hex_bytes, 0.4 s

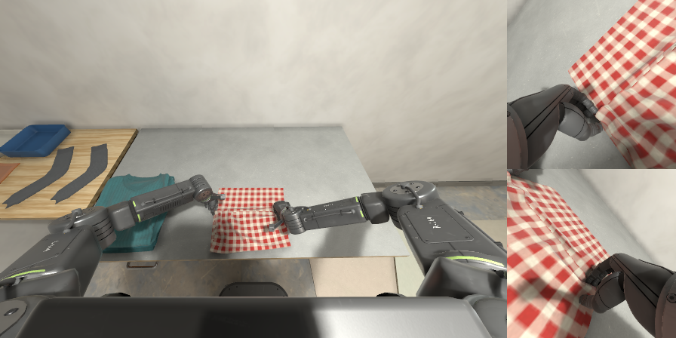R 107 717 300, 1 100 0, -22 1 98, 23, tips 13 21 104, 17 55 106, 4 59 105, -11 59 103, -25 62 93. L -175 705 314, 1 88 -48, 1 -48 -88, 19, tips 13 -26 104, 18 -57 106, 4 -58 106, -12 -59 103, -25 -60 93. Base. Head 0 52. Camera 1530, 0 79 62, 100 0 0

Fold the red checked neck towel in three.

80784480080080080072180480C7FF7FF8767E87FA8397F08088227FB80880D7F67E97E97CA8907F37FC9227FF8237FD8008008008017F07F88047EE7F78097E07F8800800800800800
